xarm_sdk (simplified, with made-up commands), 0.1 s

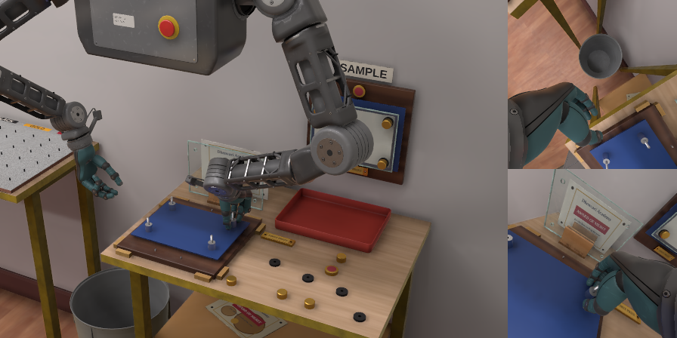R 146 -83 45, 2 5 -100, 100 -1 2, 25, tips 15 26 124, 24 66 125, 6 66 125, -10 40 66. L 89 240 94, -1 -86 -50, 1 -50 86, 30, tips 15 -24 125, 24 -69 125, 6 -70 126, -10 -40 66. Base. Camera -1231 -764 1025, 80 36 -47, 42 -91 1
right.set_servo_cartesian([146.0, -82.6, 44.9, 178.7, -3.1, 89.6])
right.set_gripper_position(224)
right.move_thumb(14.6, 25.8, 124.3)
right.move_index(23.7, 66.1, 125.2)
right.move_middle(5.9, 66.2, 125.1)
right.move_ring(-9.9, 40.1, 65.7)
left.set_servo_cartesian([89.3, 239.8, 93.8, 120.3, 0.5, -0.1])
left.set_gripper_position(269)
left.move_thumb(15.2, -24.1, 124.8)
left.move_index(23.6, -69.4, 125.3)
left.move_middle(5.9, -69.5, 125.5)
left.move_ring(-9.9, -40.4, 65.7)
base.move(0.0, 0.0, 0.0)

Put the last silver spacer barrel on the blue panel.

right.set_servo_cartesian([146.1, -82.6, 55.9, 178.6, -3.0, 89.6])
right.set_gripper_position(220)
right.move_thumb(15.7, 26.8, 124.3)
right.move_index(23.7, 66.0, 125.2)
right.move_middle(6.7, 66.2, 125.1)
right.move_ring(-9.9, 40.1, 66.0)
left.set_servo_cartesian([89.5, 239.6, 93.8, 120.3, 0.5, -0.1])
left.set_gripper_position(266)
left.move_thumb(15.3, -23.9, 124.8)
left.move_index(23.5, -68.9, 126.0)
base.move(0.0, 0.1, 0.0)
